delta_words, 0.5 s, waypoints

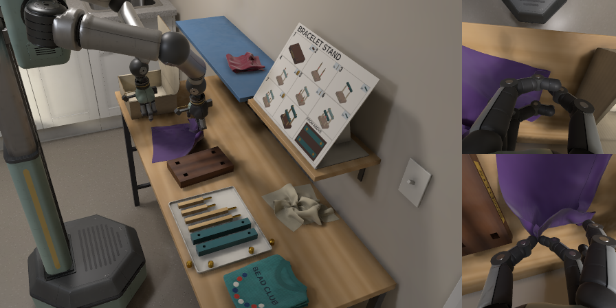R -92 1000 1470, 4 96 27, -40 -23 89, 1, tips 0 -12 145, 23 77 145, 0 7 146, -23 77 145. L -322 1024 1573, 8 100 3, -39 0 92, 26, tips 0 23 145, 23 18 116, 0 -21 147, -23 18 116. Base. Camera 1113, 2 61 79, 100 -3 0

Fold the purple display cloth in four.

R left 1 near 1 close 1t500507497i500500500m500491496r500500500 L open 31t500517500i500381515m500483500r500381515 B500500500
